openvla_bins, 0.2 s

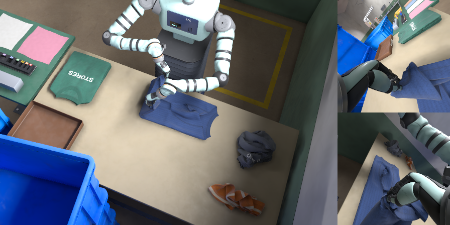R -20 -223 2039, -4 47 88, 62 70 -35, 0, tips 11 32 104, 18 41 105, 4 40 105. L -98 -53 1944, -5 47 88, 99 -11 11, 0, tips 12 -28 106, 18 -41 105, 2 -42 106. Base. Camera 2671, 5 -47 -88

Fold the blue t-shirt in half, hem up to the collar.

129 128 128 128 128 128 0 128 128 128 128 128 128 128 128 128 129 128 128 128 128 128 0 128 128 128 128 128 128 128 128 128 128 176 128
